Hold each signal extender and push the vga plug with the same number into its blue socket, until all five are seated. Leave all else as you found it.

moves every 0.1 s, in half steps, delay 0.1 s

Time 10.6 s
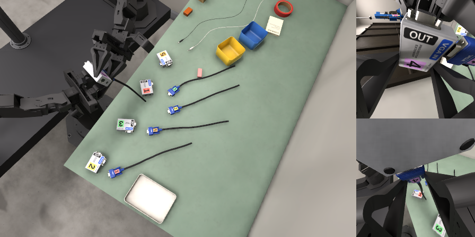C570 R458675347576529559565482426030 L458656331469532410538590519049

hold
R494478501501500496500
R498492499500502497500
R496484495
R493472492500502493500
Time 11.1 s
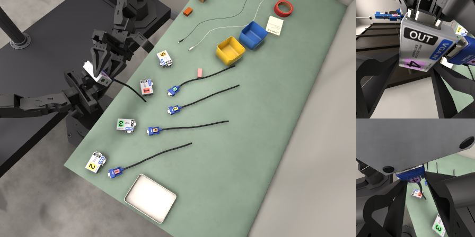C570 R458676347576529558564481426030 L458656331469532410538590519049

R492466494
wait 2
R494460495
R492460497
R491458496504504495500
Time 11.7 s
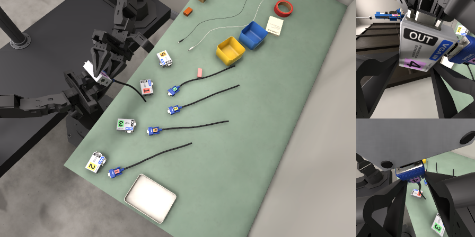C570 R458676346576530558564481426030 L458656331469532410538590519049

R490456497
hold
hold
hold
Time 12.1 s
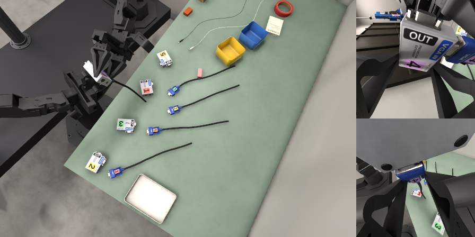C570 R458676346577530557563482425030 L458656331469532410538590519049

hold
hold
R494454495504502491500 L506482499496498499500
R496444492504502488500 L513490500497498498500
R499430484505504486500 L523504500499498494500
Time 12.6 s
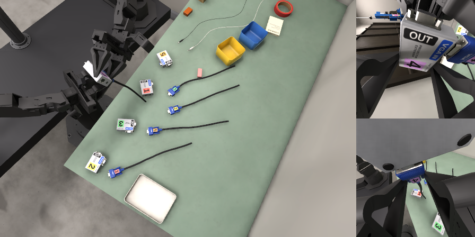C570 R458675346577530557563481425030 L458656331469532410538591519049

R500414477506504485500 L533520499503496490500
R501398471507506480500 L544534501507496488500
R505382466508508476500 L553546502510494487500
R506370462509508474500 L559554501509494484500
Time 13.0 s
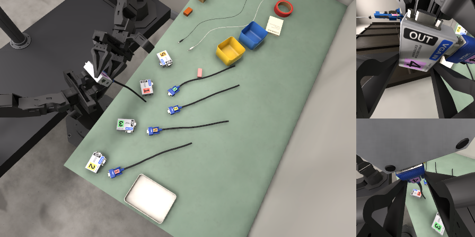C570 R458675346577530557563480425030 L458657331470532410538590520049

R505362459512510474500 L564560501510494483500
R504362458 L563560502
R505366459 L559556501
R503392470512508481500 L542530501505496486500
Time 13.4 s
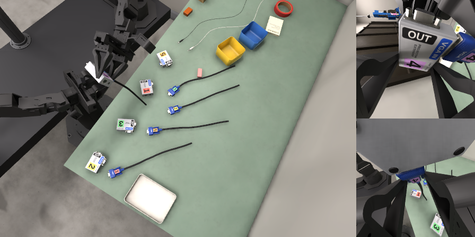C570 R458675346577529557563479425030 L459657331470533410538590520049

R503422482510506487500 L523504502499498492500
R499454494506502495500 L505474504492500497500
R497484508504500501500 L486448505486502502500
R494496511503498502500 L478436506485504504500
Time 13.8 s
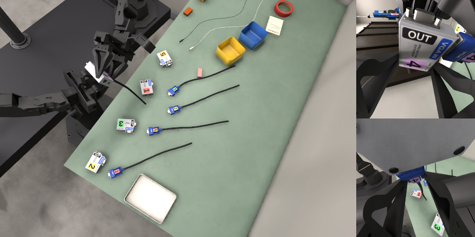C570 R458675346577529557563481424030 L459657331470533410539590519049

R493500512 L476432509486502509500
R496490509500498497500 L482444507488500509500
R498478503499498494500 L492458504492500507500
R498476503 L492460504492498504500
hold
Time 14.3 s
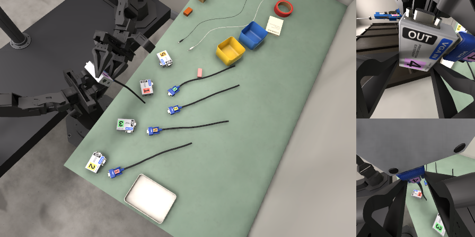C570 R458675346577529557563482424030 L459656331470532410540590518049

hold
R498474503502500494514
L492460504
L494460505492500504500
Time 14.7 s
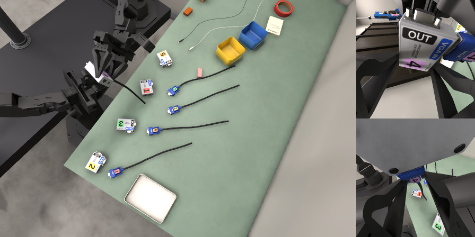C570 R458675346577529557563482424044 L458656331470532410539590519049

L496462505
hold
R496470499
R491464496502500494500
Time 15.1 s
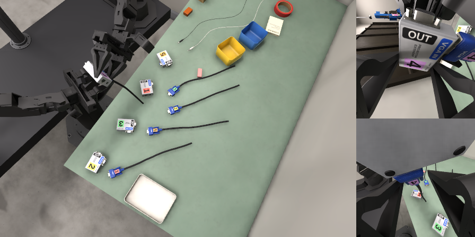C570 R458674346577529557563482424044 L458656331469532410538591519049

R489462492
R485462486 L502464504493500500500
R477464478502500494500 L512468501492500494500
R471470469499500494500 L527470500494500488500
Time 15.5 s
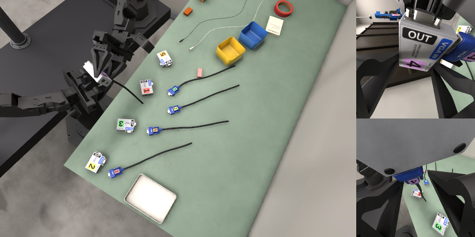C570 R457675346577530557563482424044 L458656331469532410538591519049

R468476459498498496500 L557466497492498477500
R466482452495498496500 L587462497493496470500
R464490441491496496500 L622460501494496458500
R465500434488494496500 L648462505498494449500
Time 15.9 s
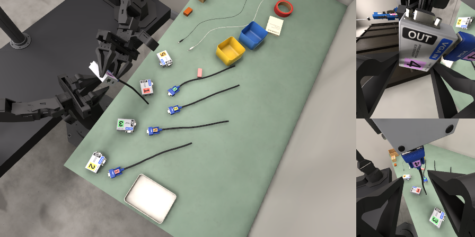C570 R454676341576531557564481425044 L464655331472534410547587518049

R467512431485490496500 L668474508505494444500
R469524427481490498522 L679490511512492444500
R475542426479488504500 L679510514518494446500
R479556424480486507500 L676526514524494448500
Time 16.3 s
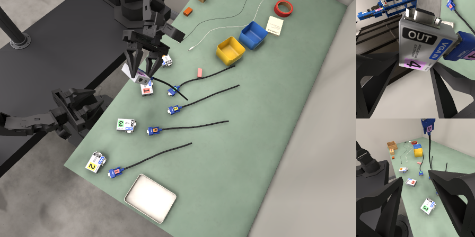C570 R449684329573539557568475431066 L492655331488545411571567524049

R481562421480484510500 L671542518529494451500
R485570419479484512500 L666554521532494457500
R487566420480486513500 L659564524533496462500
R487558423482486511500 L654574527535496466500
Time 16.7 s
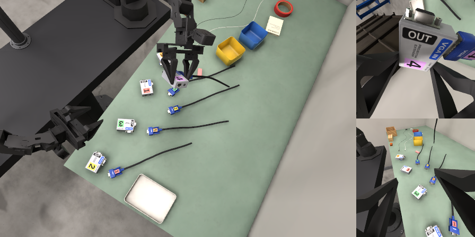C570 R446694316565550557574472439066 L519665334503561421584541536049

R487556428483484512500 L650582529537496470500
R487556428486484512500 L643588532537496473500
R487558430488484513500 L638590533538498476500
R486562432489484514500 L634594535536498479500
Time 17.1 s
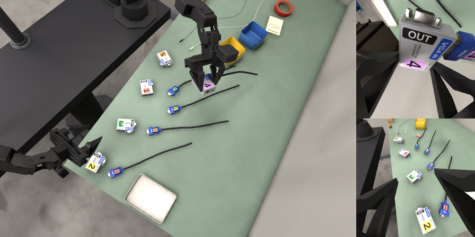C570 R443706305555560558582474448066 L543683339515576437587520544049

R482566434491484516500 L626600532534498481500
R482566434492484517500 L613608529529498484500
R483564435494486515500 L589622521524500488500
R485562436494486515500 L563636512519502492500
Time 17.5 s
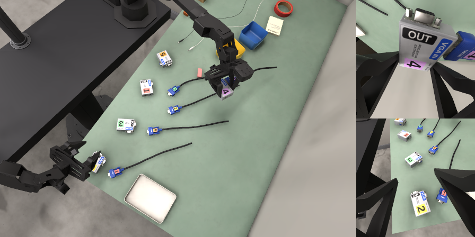C570 R439719295543569559588482457066 L562703344522586454588503548049

R486560442495488514500 L540642500511502496500
R488556449498488513500 L524640495
R490548460498490509500 L511630496501500498500
R495538469500492507500 L507612498
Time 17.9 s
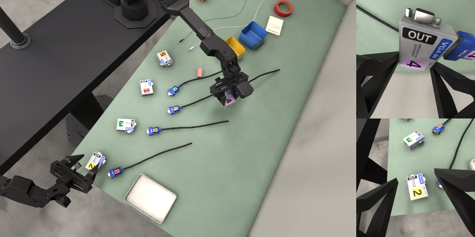C570 R435731286532573560592490463066 L568729345522590462588499547049

R498526479499494504500 L503582500498500499500
R504516485 L500554500
R506506489 L501526498
R507500490498498496500 L502506497497500498517
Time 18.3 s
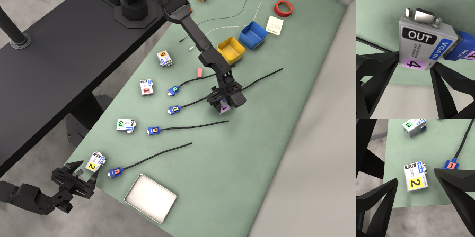C570 R433737283527575561594494466066 L568745346521590463588499547049

R509494492
hold
hold
hold
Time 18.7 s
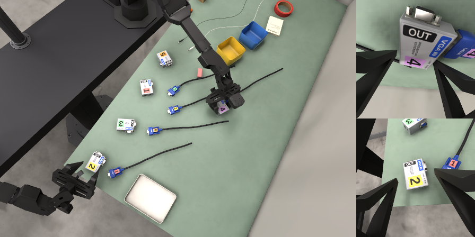C570 R433738283526575561594494467066 L568746346521590462588499547066

hold
R508502499500500497500 L506458495495500496500
R505516504 L507428490492500494500
R504534508501500498500 L502406491492504494500
R503546512 L493386490492510494500
R501552516 L474378491496526495500
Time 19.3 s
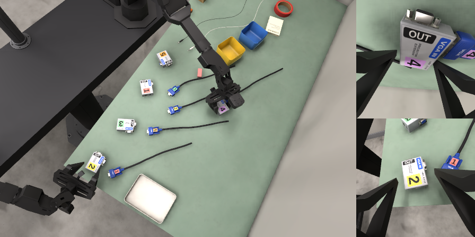C570 R433742283526575561594494467066 L567744346520591463589499546066

R504546515 L455390494500542497500
R506530512 L430410493502562501500
R507514508501500498460 L412430492504578505486
R506502505500500497460 L397458491500590510500
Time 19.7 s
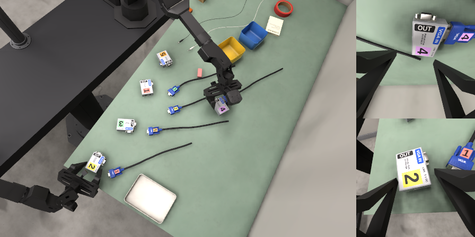C570 R433749285526575561594495467066 L562736346512592462596498528066

R506496502500500497460 L391476489498594513500
R506496502500500497490 L390476490491596516500
R506496502500500497490 L390474493485596516500
R506496502500500497490 L394474496478596519500
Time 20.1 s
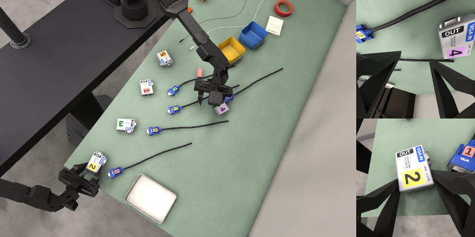C570 R433750285526574562594495467049 L543735346482592465595506468052

L395476497473594520500
L401478499467590521500
L408478499466584519500
L420488500468570519500
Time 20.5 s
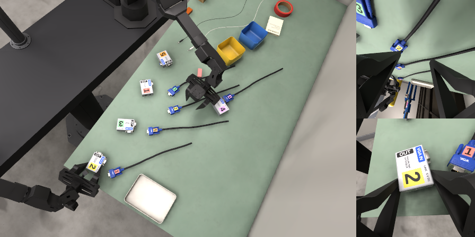C570 R434750285526574562594495467049 L526734347455584470563506423052

L434496501474554518500
L457498498480536513500
L474498495487520508500
L486492495492510504500
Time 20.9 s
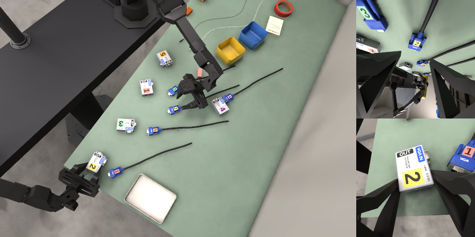C570 R434750285526574562594495466049 L517735348440576476538501408052

hold
L496488495
hold
L498488493
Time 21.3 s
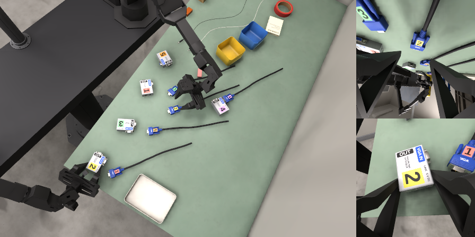C570 R434750285526574562594495466049 L516736348438575477535500406052

L499492492
L497500490497500498500
L492518487
L488534486
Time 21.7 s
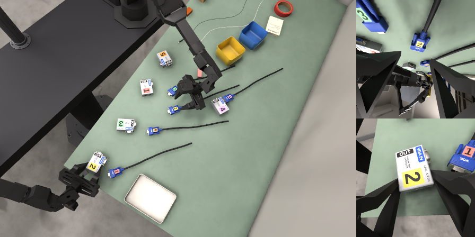C570 R434750285526574562594495466049 L516737348438575477535500406052

L484544488
L484540488
L488528489
L493516492
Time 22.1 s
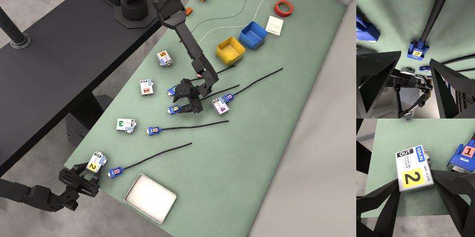C570 R434750285526574562594495466049 L514745347438575477535499406052

hold
hold
hold
L499492494496500499460
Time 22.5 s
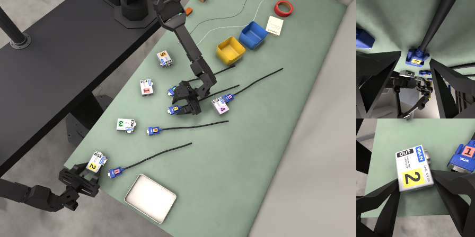C570 R434750285526574562594495466049 L513747347439575477535499406052

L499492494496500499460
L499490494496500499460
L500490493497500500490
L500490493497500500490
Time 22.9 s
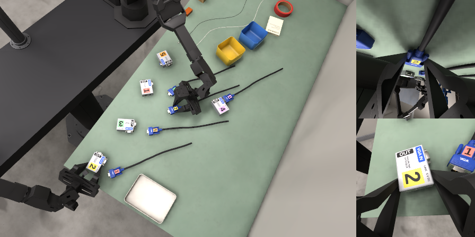C570 R434750285526574562594495466049 L513747347438575476535499406030

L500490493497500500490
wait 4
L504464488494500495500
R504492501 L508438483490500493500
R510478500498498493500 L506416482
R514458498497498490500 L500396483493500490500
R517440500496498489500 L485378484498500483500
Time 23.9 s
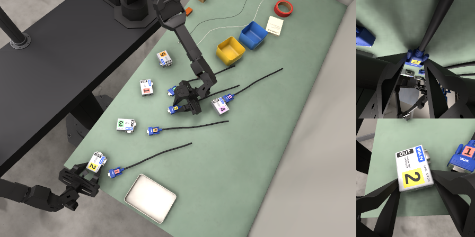C570 R434750285526574562594495466049 L513744346439575477535500407030

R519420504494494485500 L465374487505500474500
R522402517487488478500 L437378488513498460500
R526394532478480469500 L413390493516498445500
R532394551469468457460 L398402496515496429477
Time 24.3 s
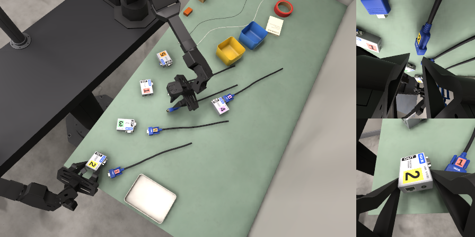C570 R435741287528576559595487471051 L506731346453587483538503408020

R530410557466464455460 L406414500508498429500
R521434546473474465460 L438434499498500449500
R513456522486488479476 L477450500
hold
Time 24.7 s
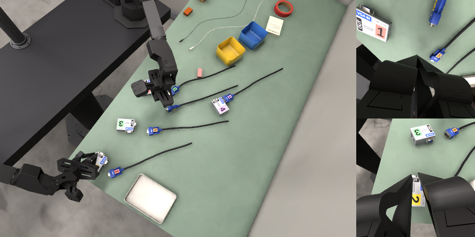C570 R438733294532578553594469489000 L492724346479597489538498407000

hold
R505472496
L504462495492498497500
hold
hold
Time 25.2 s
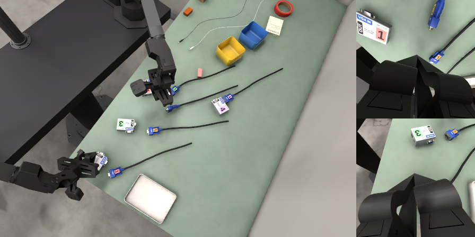C570 R438733295532579553594468490000 L494724347481598489539497408000

R507482500501500496500 L502480494496500499500
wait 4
R508488496501502498540 L506490492495500504540
R508490493503504500540 L513502492496500512540
R507492488506508502540 L527518490493500527540
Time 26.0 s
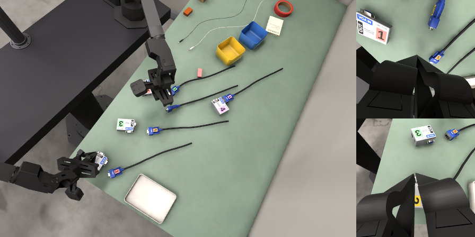C570 R438733295532579553594469490034 L494724347481598489538498408025

R506492479508512506526 L545530493490500540513
R503492470513518510500 L565536493482498551500
R501492461515522514500 L576536492475496556500
R499496457518524516500 L571532488473494550500
